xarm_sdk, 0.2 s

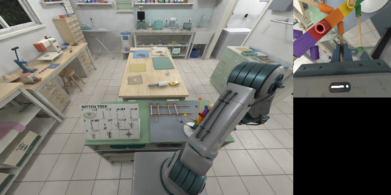R 304 -244 1041, 9 77 -63, -59 -47 -66, 9. Base. Camera 4 149 1604, 69 -1 -72, -1 -100 0
arm.set_servo_cartesian([304.2, -243.5, 1041.2, -133.4, 24.1, -28.1])
arm.set_gripper_position(68)
base.move(0.0, 0.0, 0.0)

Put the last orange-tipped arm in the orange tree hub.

arm.set_servo_cartesian([305.2, -243.6, 1041.1, -133.5, 24.1, -28.1])
arm.set_gripper_position(184)
